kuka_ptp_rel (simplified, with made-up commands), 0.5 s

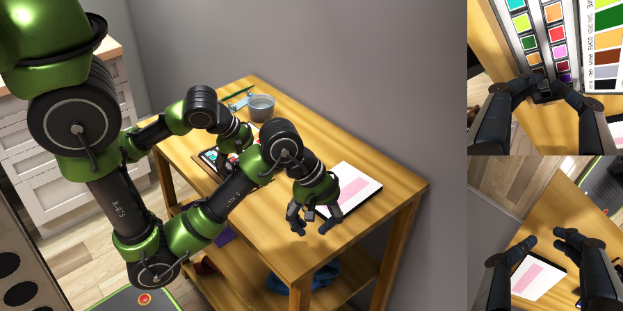R joints 19 0 133 -19 -97 -158, 424 -378 62, 0 0 -100, -65 76 0, 25, tips 0 -21 145, 12 21 147, -12 20 147. L joints -47 11 113 -16 -86 -159, 429 -110 26, 0 0 -100, 93 -38 0, 17, tips 0 19 145, 12 -11 143, -12 -19 147. Torso joints 563. Base. Camera -32 -770 771, 43 63 -65, 79 -61 -6

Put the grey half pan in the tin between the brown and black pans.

R: PTP_REL {A1 0.02, A2 -0.08, A3 0.11, A4 0.02, A5 0.00, A6 -0.01}
L: PTP_REL {A1 0.90, A2 0.84, A3 2.37, A4 -1.00, A5 -3.56, A6 0.32}
L: GRIP(28.2)
L: SET_thumb({thumb_x 0.0, thumb_y 2.1, thumb_z 0.2})
L: SET_index({index_x 0.0, index_y -4.6, index_z 1.3})
L: SET_middle({middle_x 0.0, middle_y -1.4, middle_z -0.1})
